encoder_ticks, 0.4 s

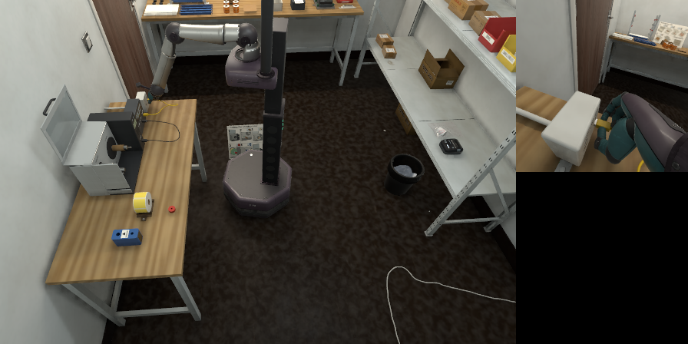R joints -6 89 6 64 82 -42 -1, 694 -7 862, 45 6 -89, 21 -98 4, 3, tips 16 34 106, 18 59 109, 7 45 63, -10 43 56, -22 42 51. Torso joints 922. Base. Camera -203 1486 2115, 8 -63 -77, -99 -14 0
1976,3059,2116,2776,2980,1570,2039,3,16,34,106,18,59,109,7,45,63,-10,43,56,-22,42,51,922,0,0,2048

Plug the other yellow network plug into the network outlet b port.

1976,3058,2114,2780,2973,1573,2046,4,16,32,106,18,61,109,7,45,64,-10,43,56,-21,41,52,922,0,0,2048
